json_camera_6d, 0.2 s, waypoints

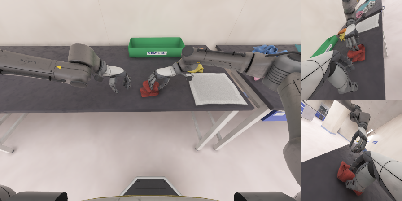R 26 -75 665, -37 63 68, -92 -19 -34, 24, tips 15 29 134, 25 69 136, 7 70 136, -11 72 131. L -150 -61 592, 0 66 75, -74 51 -44, 40, tips 14 -23 134, 25 -79 136, 7 -79 135, -11 -79 132. Base. Head 0 49. Camera 479, 0 -66 -75
{"right": {"position": [0.026, -0.075, 0.665], "rotation": [0.087, 0.751, -0.655, -0.923, -0.186, -0.336], "gripper": 0.024, "thumb": [0.015, 0.029, 0.134], "index": [0.025, 0.069, 0.136], "middle": [0.007, 0.070, 0.136], "ring": [-0.011, 0.072, 0.131]}, "left": {"position": [-0.150, -0.061, 0.592], "rotation": [0.671, 0.556, -0.491, -0.742, 0.507, -0.439], "gripper": 0.040, "thumb": [0.014, -0.023, 0.134], "index": [0.025, -0.079, 0.136], "middle": [0.007, -0.079, 0.135], "ring": [-0.011, -0.079, 0.132]}, "base": [0.000, 0.000, 0.000], "head": [0.001, 0.850]}

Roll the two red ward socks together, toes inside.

{"right": {"position": [0.023, -0.074, 0.666], "rotation": [0.087, 0.751, -0.655, -0.924, -0.185, -0.335], "gripper": 0.006, "thumb": [0.016, 0.034, 0.134], "index": [0.025, 0.062, 0.135], "middle": [0.007, 0.064, 0.135], "ring": [-0.011, 0.068, 0.131]}, "left": {"position": [-0.149, -0.061, 0.593], "rotation": [0.671, 0.556, -0.491, -0.742, 0.507, -0.439], "gripper": 0.040, "thumb": [0.014, -0.022, 0.134], "index": [0.025, -0.078, 0.136], "middle": [0.007, -0.080, 0.135], "ring": [-0.011, -0.080, 0.132]}, "base": [0.000, 0.000, 0.000], "head": [0.002, 0.849]}
